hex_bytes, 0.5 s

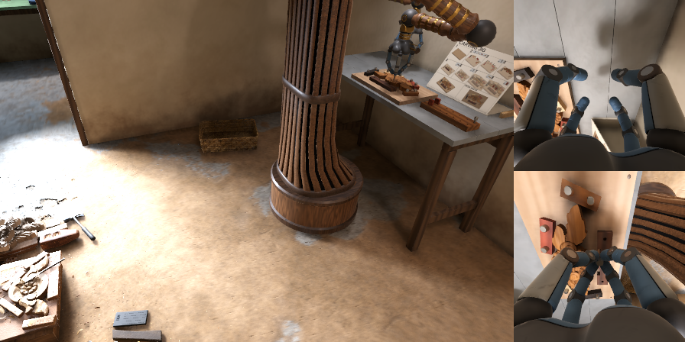R 785 680 1922, -1 100 0, -93 -1 38, 11, tips 0 -14 179, 16 0 178, 0 16 179, -15 0 179. L 966 666 2284, 0 100 0, 39 0 92, 67, tips 0 43 179, 43 0 179, 0 -44 179, -44 0 179. Base. Camera 808, 1 58 81, 100 -1 0

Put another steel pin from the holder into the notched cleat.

435C6F810800800800FFF800800800800800800800800800800800800808807802800800800A7B800800800800800800800800800800800800800800800
